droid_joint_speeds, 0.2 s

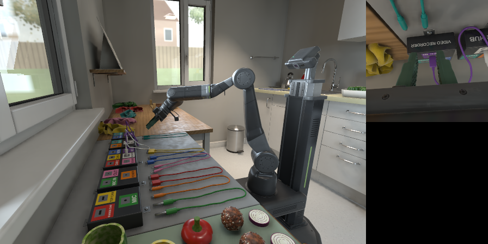R joints 28 25 70 27 43 143, 627 -290 829, 74 -5 -67, 6 100 0, 27. Torso joints 96. Base. Camera 712 714 1103, -27 -93 -25, -96 28 -2

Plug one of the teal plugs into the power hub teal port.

[-0.01, 0.05, 0.02, 0.02, -0.07, -0.03, 0.76, 0.000, 0.000, 0.000, 0.00]
